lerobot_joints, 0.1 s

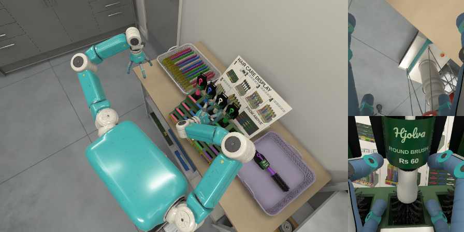R joints 126 25 -108 117 39 -102 -92, 516 -38 195, 98 -15 -11, -18 -69 -70, 73, tips 0 -41 123, 39 0 123, 0 46 123, -45 0 123. L joints 78 96 -48 101 -71 108 12, 401 457 201, 0 -1 -100, 96 -30 1, 126, tips 0 73 123, 73 0 123, 0 -73 123, -73 0 123. Torso joints 323. Base. Camera 23 -188 981, 34 31 -89, 72 -69 4
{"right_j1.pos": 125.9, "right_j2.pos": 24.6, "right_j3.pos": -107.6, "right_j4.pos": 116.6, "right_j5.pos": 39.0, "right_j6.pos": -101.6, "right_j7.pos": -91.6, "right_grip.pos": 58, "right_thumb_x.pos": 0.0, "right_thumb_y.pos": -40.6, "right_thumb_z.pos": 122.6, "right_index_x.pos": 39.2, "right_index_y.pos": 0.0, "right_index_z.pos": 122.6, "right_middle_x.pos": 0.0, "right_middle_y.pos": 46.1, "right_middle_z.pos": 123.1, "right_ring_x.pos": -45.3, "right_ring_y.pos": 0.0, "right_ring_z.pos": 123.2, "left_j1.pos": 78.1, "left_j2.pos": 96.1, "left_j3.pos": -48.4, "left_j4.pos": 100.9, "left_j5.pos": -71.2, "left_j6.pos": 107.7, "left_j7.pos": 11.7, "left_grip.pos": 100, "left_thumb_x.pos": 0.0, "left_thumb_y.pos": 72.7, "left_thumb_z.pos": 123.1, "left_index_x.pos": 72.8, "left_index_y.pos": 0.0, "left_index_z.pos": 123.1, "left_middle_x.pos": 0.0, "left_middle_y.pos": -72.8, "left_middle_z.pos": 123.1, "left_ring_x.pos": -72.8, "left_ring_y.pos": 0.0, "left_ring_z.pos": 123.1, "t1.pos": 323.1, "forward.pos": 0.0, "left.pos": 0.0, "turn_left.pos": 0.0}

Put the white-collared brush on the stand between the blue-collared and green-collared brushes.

{"right_j1.pos": 125.9, "right_j2.pos": 24.5, "right_j3.pos": -107.6, "right_j4.pos": 116.7, "right_j5.pos": 38.9, "right_j6.pos": -101.7, "right_j7.pos": -91.6, "right_grip.pos": 52, "right_thumb_x.pos": 0.0, "right_thumb_y.pos": -44.6, "right_thumb_z.pos": 123.6, "right_index_x.pos": 45.2, "right_index_y.pos": 0.0, "right_index_z.pos": 123.6, "right_middle_x.pos": 0.0, "right_middle_y.pos": 45.1, "right_middle_z.pos": 123.1, "right_ring_x.pos": -44.3, "right_ring_y.pos": 0.0, "right_ring_z.pos": 123.2, "left_j1.pos": 78.1, "left_j2.pos": 96.1, "left_j3.pos": -48.4, "left_j4.pos": 100.9, "left_j5.pos": -71.2, "left_j6.pos": 107.6, "left_j7.pos": 11.7, "left_grip.pos": 100, "left_thumb_x.pos": 0.0, "left_thumb_y.pos": 72.7, "left_thumb_z.pos": 123.1, "left_index_x.pos": 72.8, "left_index_y.pos": 0.0, "left_index_z.pos": 123.1, "left_middle_x.pos": 0.0, "left_middle_y.pos": -72.8, "left_middle_z.pos": 123.1, "left_ring_x.pos": -72.8, "left_ring_y.pos": 0.0, "left_ring_z.pos": 123.1, "t1.pos": 323.2, "forward.pos": -0.1, "left.pos": 0.0, "turn_left.pos": 0.0}
